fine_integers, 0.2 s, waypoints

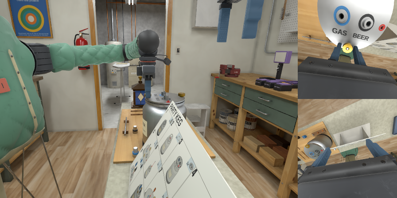R 766 -121 1223, 0 0 -100, 0 -100 0, 110. L 579 187 1017, 0 0 -100, 11 -99 0, 37. Base. Camera 598 -499 1189, -2 96 -27, 100 2 1
76597,-12084,122330,31398,-7,-32,11000,57890,18737,101650,31364,1766,-74,3670,0,0,0

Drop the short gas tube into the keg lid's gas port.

76586,-12085,122376,31408,-8,-17,11000,58421,18943,104640,31382,1793,-59,3670,44,-25,1
